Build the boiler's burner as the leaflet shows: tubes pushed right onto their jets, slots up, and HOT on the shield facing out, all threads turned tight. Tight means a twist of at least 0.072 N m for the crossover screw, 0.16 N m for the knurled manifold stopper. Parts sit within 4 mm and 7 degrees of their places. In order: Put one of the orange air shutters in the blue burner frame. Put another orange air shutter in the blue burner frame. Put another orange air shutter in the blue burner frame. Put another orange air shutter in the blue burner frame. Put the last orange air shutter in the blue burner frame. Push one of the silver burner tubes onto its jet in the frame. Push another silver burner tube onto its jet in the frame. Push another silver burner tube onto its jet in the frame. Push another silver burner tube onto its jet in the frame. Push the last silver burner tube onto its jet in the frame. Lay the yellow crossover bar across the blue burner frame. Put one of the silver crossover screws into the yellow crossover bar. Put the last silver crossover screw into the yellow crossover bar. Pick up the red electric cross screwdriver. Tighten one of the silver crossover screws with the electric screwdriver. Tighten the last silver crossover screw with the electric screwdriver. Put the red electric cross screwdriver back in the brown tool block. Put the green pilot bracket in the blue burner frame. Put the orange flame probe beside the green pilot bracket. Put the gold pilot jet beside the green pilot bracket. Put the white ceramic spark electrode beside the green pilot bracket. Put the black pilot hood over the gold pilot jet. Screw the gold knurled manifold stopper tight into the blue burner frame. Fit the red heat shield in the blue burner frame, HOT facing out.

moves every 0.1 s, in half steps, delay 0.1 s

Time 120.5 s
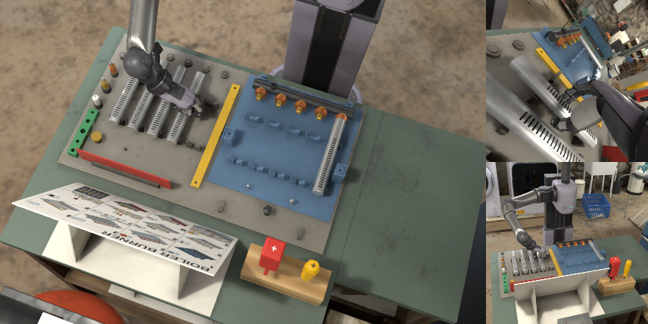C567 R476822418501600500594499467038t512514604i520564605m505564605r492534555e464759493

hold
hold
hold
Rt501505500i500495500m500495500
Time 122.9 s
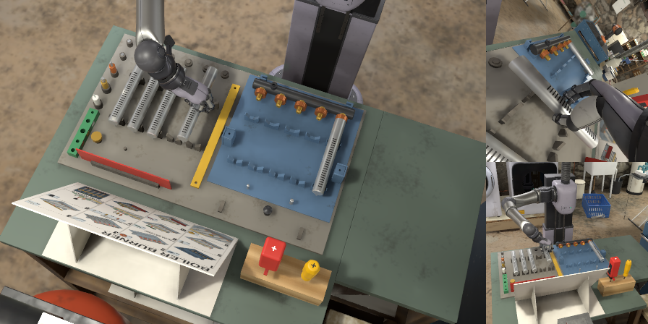C567 R489809412500600500594500467022t513521604i520555605m505555605r492535547e464756490

R657494433e518496416
R661498433r500501500e526498405
R661498433e535498396
R663498433e547496389
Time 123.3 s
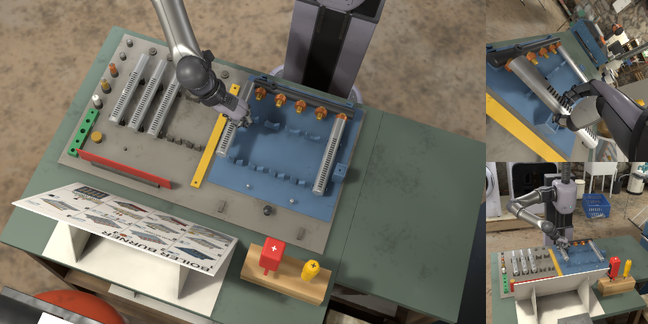C567 R513808401500600500594500467022t513521604i520555605m505555605r492536547e468756476

R663498433e555494389
R659502434e566494390
R645512440e569500399
R623524449e567508413
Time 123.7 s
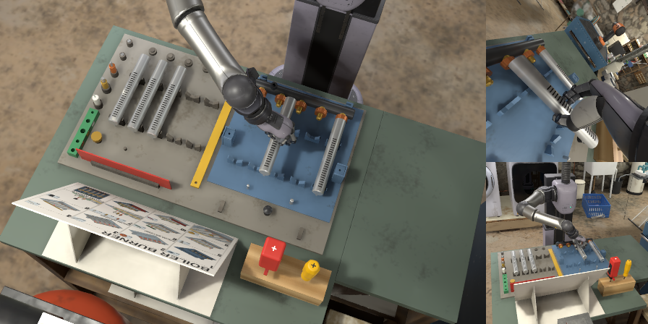C567 R538809390500600500594500467022t513521604i520555605m505555605r492536547e477755458

R590538462
R562546474
R533544487
R516534496
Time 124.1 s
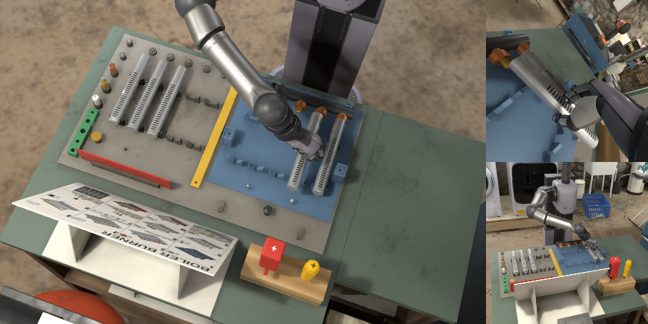C567 R550815385500600500594500467022t513521604i520555605m505555605r492536547e485758449

R504520499
hold
hold
hold
